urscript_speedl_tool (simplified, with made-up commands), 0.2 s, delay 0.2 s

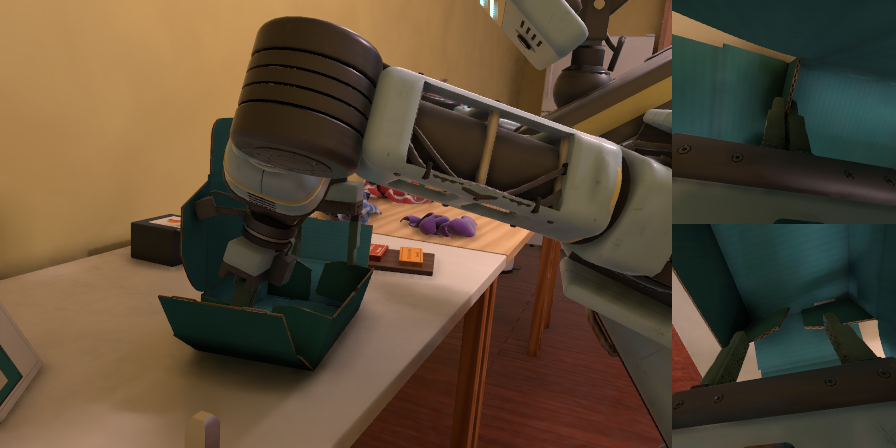R -4 261 983, 0 100 0, -96 0 29, 85. L -113 303 772, -29 95 9, 30 0 95, 2. Base. Camera 1135, 1 21 98, 100 -6 0

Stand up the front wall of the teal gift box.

right: speedl(in_tool([-0.009, 0.007, 0.026, 0.00, 0.00, 0.00]), a=5)
right: rq_move(115)
left: speedl(in_tool([0.000, 0.000, 0.000, 0.00, 0.00, 0.00]), a=5)
left: rq_move(255)
set_base([0.000, 0.000, 0.00])
